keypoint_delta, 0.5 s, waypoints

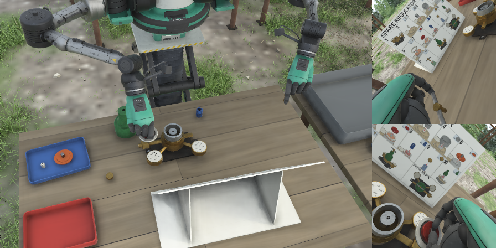R -86 859 682, 1 100 0, 28 0 -96, 1, tips 18 34 106, 19 56 108, 6 44 65, -10 42 58, -22 41 53. L 381 840 857, 0 100 1, 32 -1 95, 43, tips 15 -8 125, 15 -85 125, 6 -45 63, -10 -43 56, -22 -42 51. Base. Camera 982, 3 76 64, 100 -4 0

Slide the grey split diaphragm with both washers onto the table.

R427566468500500495497500504t501507497i501494497m500500499r500501498l500501498 L500500500496500486506500515t501487500i502512500m500500500r500500500l501501500 B500500500
